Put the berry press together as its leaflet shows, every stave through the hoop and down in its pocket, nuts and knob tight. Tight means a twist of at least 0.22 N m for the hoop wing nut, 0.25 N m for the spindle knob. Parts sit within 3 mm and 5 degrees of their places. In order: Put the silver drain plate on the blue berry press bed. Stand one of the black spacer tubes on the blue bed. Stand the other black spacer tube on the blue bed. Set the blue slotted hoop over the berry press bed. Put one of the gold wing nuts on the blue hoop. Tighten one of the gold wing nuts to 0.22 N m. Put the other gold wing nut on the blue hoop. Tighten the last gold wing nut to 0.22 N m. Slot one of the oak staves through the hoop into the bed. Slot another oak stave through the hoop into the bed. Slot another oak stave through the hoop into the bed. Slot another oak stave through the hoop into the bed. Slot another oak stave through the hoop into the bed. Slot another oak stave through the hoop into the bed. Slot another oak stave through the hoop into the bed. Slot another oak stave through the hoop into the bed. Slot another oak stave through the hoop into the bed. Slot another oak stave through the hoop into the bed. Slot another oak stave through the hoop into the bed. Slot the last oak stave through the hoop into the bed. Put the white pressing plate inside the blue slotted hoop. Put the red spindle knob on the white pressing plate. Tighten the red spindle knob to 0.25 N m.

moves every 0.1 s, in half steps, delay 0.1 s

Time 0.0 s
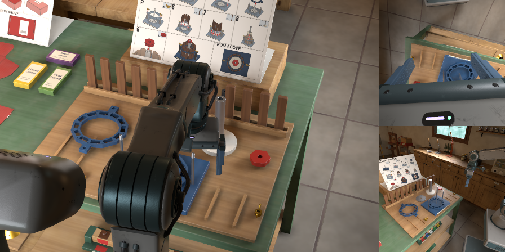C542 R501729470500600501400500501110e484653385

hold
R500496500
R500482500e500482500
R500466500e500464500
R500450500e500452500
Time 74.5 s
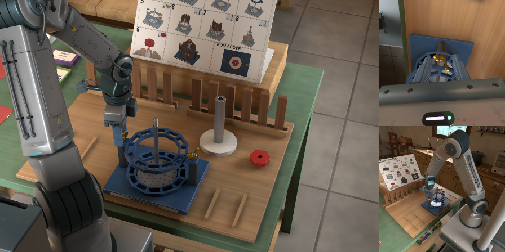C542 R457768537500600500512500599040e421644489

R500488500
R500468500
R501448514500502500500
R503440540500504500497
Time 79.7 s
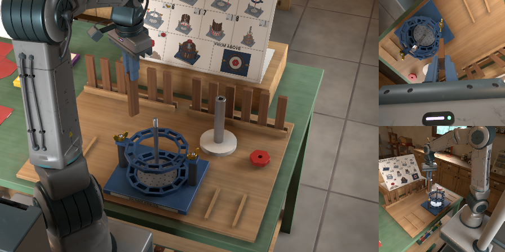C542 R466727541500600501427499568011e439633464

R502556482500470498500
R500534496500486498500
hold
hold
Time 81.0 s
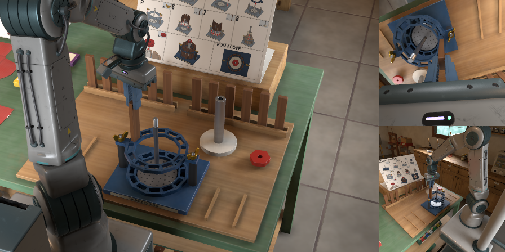C542 R466743538500600501417499556011e436635471

R500576500
R500572500
R500556500
R500542500
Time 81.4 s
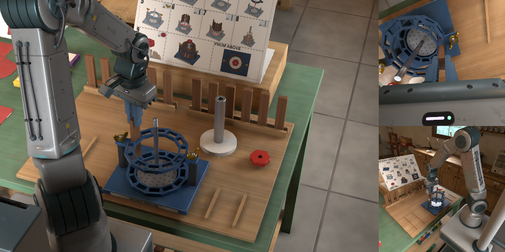C542 R466757538500600501417499556011e433638481

R500534500
R500520500
hold
hold
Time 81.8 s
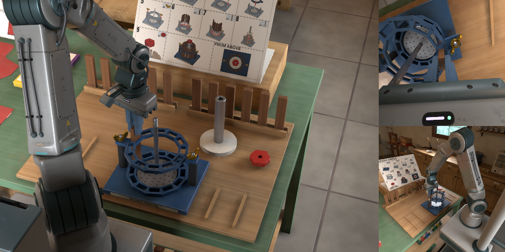C542 R466763538500600501417499556011e432641487

R500500500500500500515
hold
hold
hold
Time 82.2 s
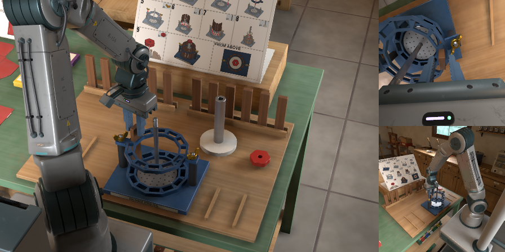C542 R466763538500600501417499556026e432641487

R500488500
R500466500
R501454516500486500500
R504460545500460500503
R508476577500436500500
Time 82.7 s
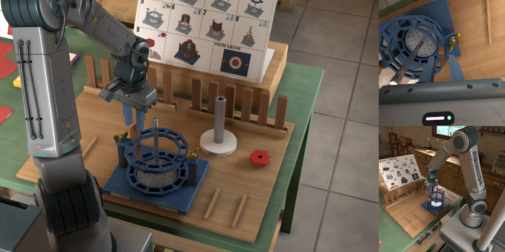C542 R466756540500600501414499551026e433639484

R510490599500424500500e503532564
R511498609500420500500
R510504615500418500500
R512506617500418498500
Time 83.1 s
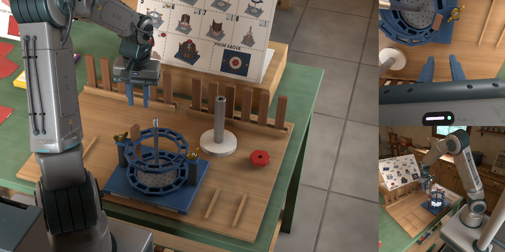C542 R468754560499600501400499499029e435647498

R512506617500418498500
R512506617502420500503
R512508617502420500500
R512512615502420500500
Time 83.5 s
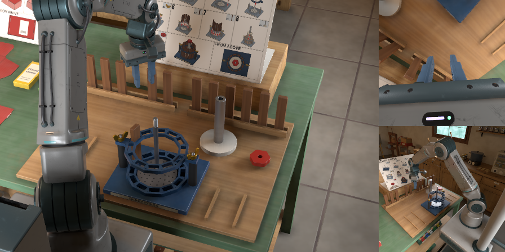C542 R470755581500600500413500451032e440656510

R511516611502420500500e534582571
R510518593502428500500
R507520565502444500500
R503516536502464500500
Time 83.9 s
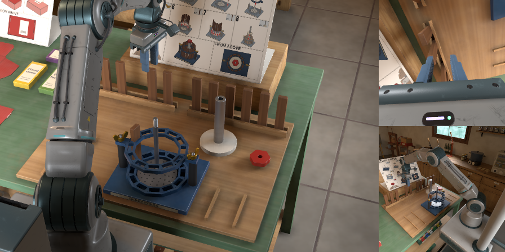C542 R473758605500600500456500410032e448674526

R501508516
R500502504502496500500
hold
hold
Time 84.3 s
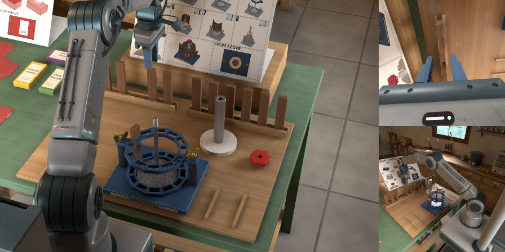C542 R473760608500600500466500406032e449677527

R500518500
R500534500
R500544500
R500540500
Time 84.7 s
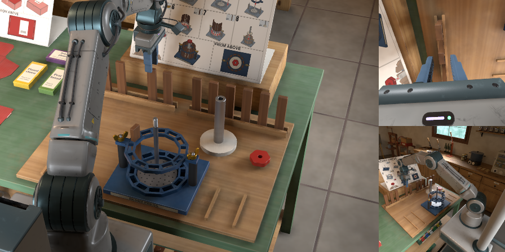C542 R473763608500600501466501406032e449677527

R500528498
R500512500500500500468
R500502500
hold
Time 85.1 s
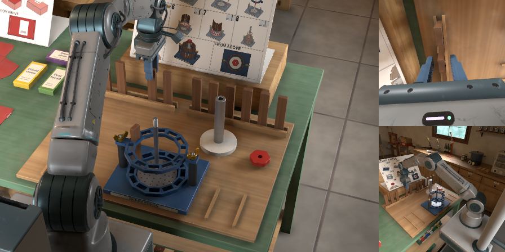C542 R473769608500600501466501406032e450680529

hold
R500496500
R500478500
R500456498500502500500
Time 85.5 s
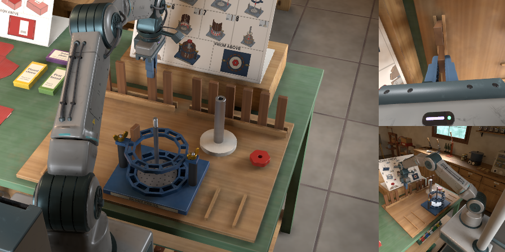C542 R473768608500600500466500406011e450679528

R501444486500520500500
R501446470500540500500
R498452450500562500500
R500456432498574500500e464436453
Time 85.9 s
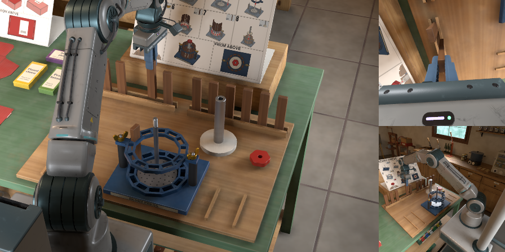C542 R473758604500600501449501414011e448673525

R501460422498582500500
R499462418498582500500
R501464416498582500500
R501464416500582500500
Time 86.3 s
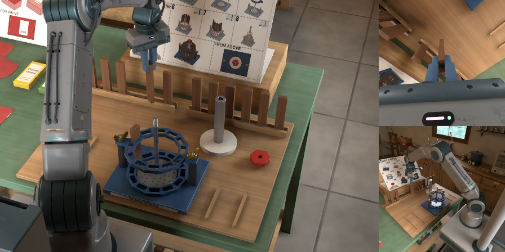C542 R473749586500600501408500462011e440657511

R499466416500582500500
R499466414498582500500
R499466414498582500500e473458438
R501468416498582500500
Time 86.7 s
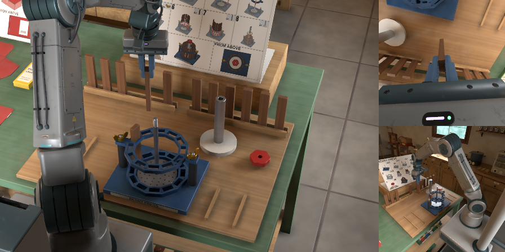C542 R473743571500600501401500512011e436649501

R499470418498582500500
R501472418498582500500
R501478422500580500500
R500484430500576500500
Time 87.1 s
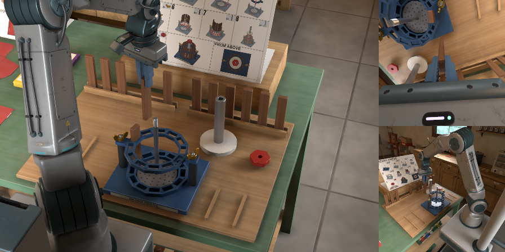C542 R473738554500600501424500565011e433641487

R500494448498564500500
R501500468498548500500
R499504484500526500500
hold
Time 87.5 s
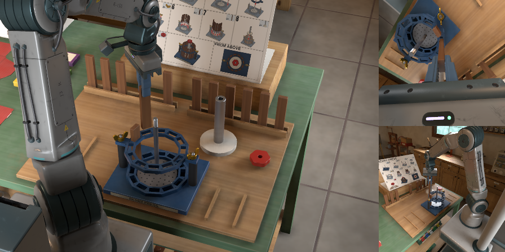C542 R473737544500600501457500590011e433637477

hold
hold
R502512500
R502522498
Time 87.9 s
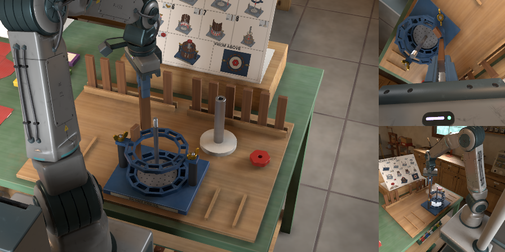C542 R473737544500600501457499590011e433637477

R502526498e491508517
R500524500
R500532500
R500546500
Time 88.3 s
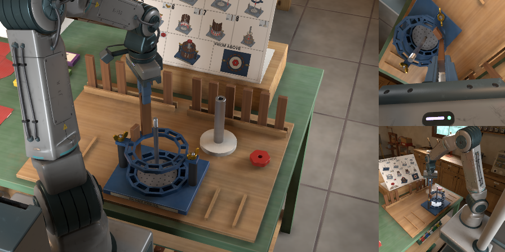C542 R473743544500600501457500590011e431639481

R500564500
R500576500
R500572500
R500556500
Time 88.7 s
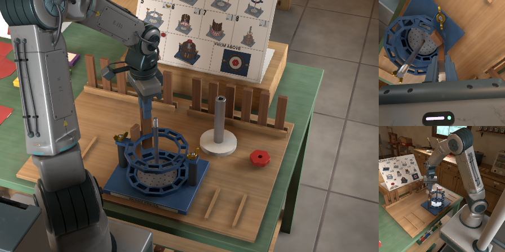C542 R473758544500600500457500590011e431643490

R500542500
R500532500
R500520500
hold
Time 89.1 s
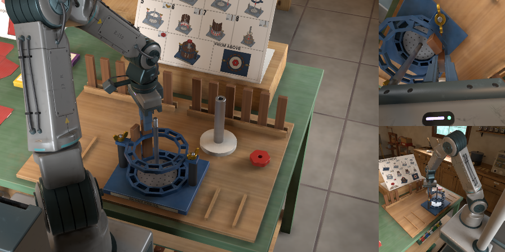C542 R473764544500600501457500590011e431645495

R500502500
hold
R500502500500500500515
hold
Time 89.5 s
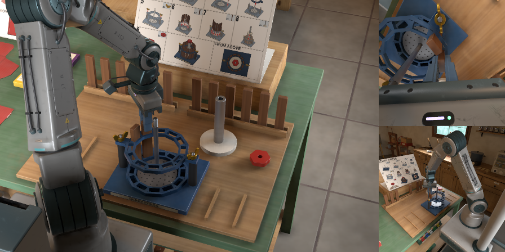C542 R473764544500600501457499590012e431646495

hold
hold
R500496500
R500478500
R500460502500502500500
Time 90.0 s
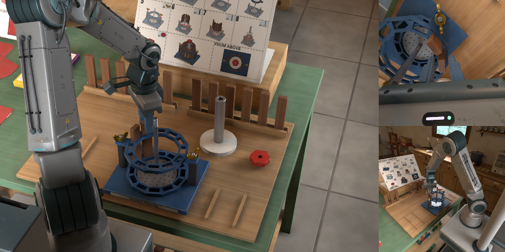C542 R473763544500600501457499590026e431645494

R503444516500512502500e490490479
R507442537500524500503e484500497
R514456567500534500500e483520531
R518476590500538500500
